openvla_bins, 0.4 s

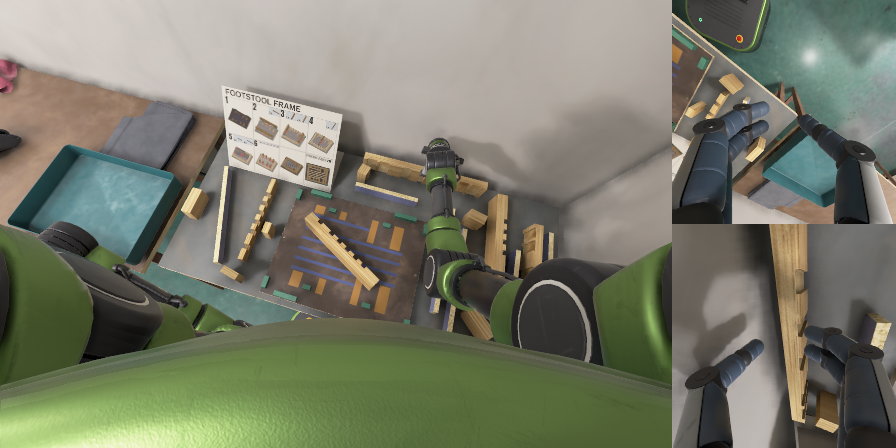R 328 -213 1029, 8 9 99, -28 96 -6, 44, tips 0 -31 145, 12 30 147, -12 30 147. L -501 147 656, 0 36 93, -95 30 -11, 33, tips 0 25 145, 12 -24 147, -12 -24 147. Base. Head 0 69. Camera 1778, 0 -36 -93

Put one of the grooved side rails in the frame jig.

128 139 158 130 127 126 90 128 128 128 128 128 128 128 128 128 128 128 128 128 128 128 66 128 128 128 128 128 128 128 128 128 128 128 128 128 128
